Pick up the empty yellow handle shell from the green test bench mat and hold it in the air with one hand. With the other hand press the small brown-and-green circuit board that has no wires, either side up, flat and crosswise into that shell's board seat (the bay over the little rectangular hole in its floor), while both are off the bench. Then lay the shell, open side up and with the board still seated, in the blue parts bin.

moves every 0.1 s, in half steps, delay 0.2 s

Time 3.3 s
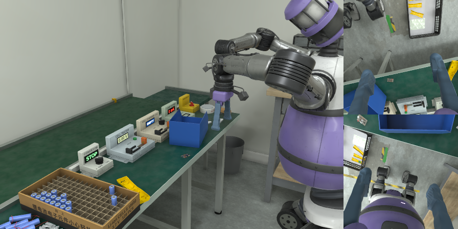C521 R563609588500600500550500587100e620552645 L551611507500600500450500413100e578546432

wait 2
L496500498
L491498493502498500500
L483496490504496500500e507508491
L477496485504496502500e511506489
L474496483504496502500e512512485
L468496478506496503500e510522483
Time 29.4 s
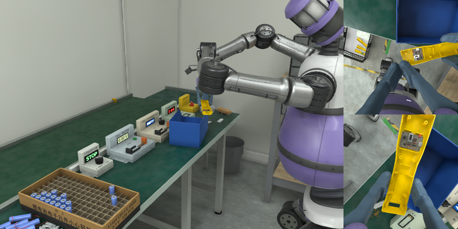C521 R544627612498598479400499503036e619549643 L539609575497600502499498600000e540566497

R452518533496528500500e477544489 L449494414498500500540
R452516533496528502500e477540485 L449492414498500500540
R454514531498526502500 L449492412500500500540
R468510521498518500500 L451494416500500500540e516502431
R485506508500508500500 L454496420498500500518e517500441
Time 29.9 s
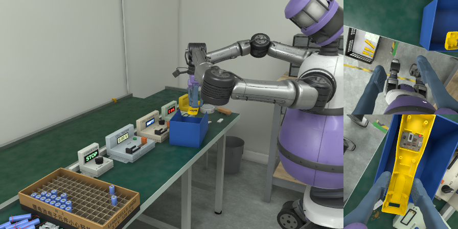C521 R531631621494597477404500527036e613561640 L525607551497600502499498600091e542568475

L460494429
L465494438
L475496457
L488498481
L496500496
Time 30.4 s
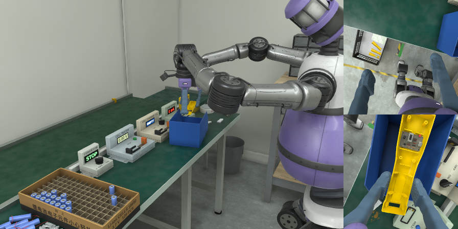C521 R530632621493597478404500528036e612563638 L516606535498600502499498600100e546569462

hold
hold
R496530498500498500500
R492562495e491550495
R494586495500496500500
R498592498
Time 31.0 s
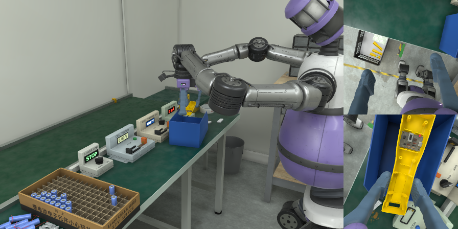C521 R530636621494597478404500527036e611569638 L515606534497600501499499600100e546569461

R500588500
R500580500500500502500
R498570500
R500558500
R500544500
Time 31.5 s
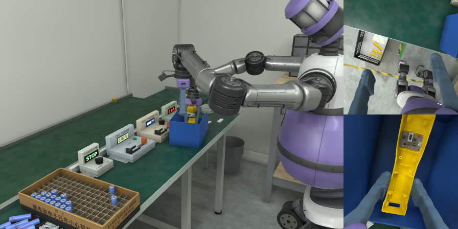C521 R529662620494597477403500526036e609584634 L515606534497600501499499600100e546569461

R500530500
R500516500
hold
hold
R500502500500500500520
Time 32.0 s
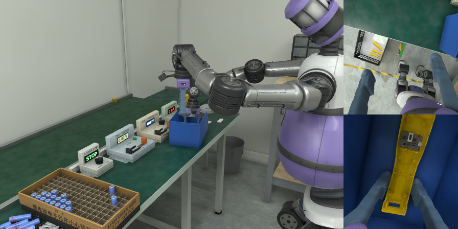C521 R529669620493597477403500526036e609590632 L515606534497600501499499600100e546569461

hold
hold
hold
R500498498
R500478498
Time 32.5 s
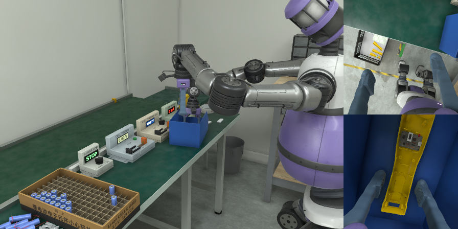C521 R529669620493597477403500526056e609590632 L515606534497600501499499600100e546569461

R500450502
R500428502
R500418500
R500408500
R500400500
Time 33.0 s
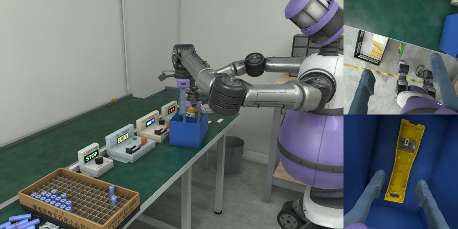C521 R529652620493597477403499526056e610579637 L515606534497600501499499600100e546569461

R500400500
R500404500
R500414500
R500428500
R500458500
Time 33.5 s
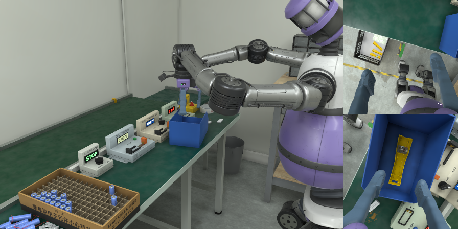C521 R529626620493597477403499526056e612564638 L515606534497600501499499600100e546569461

hold
hold
hold
hold
hold
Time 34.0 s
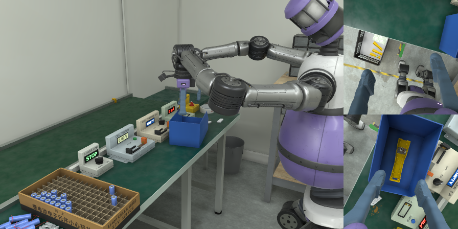C521 R529623620493597477403500526056e613562638 L515606534497600501499499600100e546569461

hold
hold
hold
hold
hold
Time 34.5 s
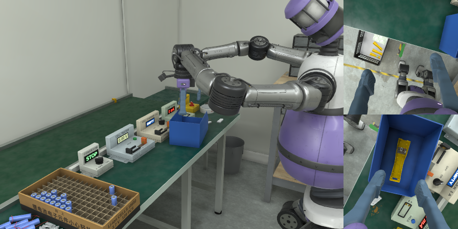C521 R529623620493597477403500526056e613562638 L515606534497600501499499600100e546569461

hold
hold
hold
hold
hold
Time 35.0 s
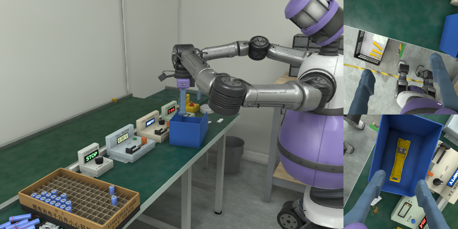C521 R529623620493597477403500526056e613562638 L515606534497600501499499600100e546569461

done
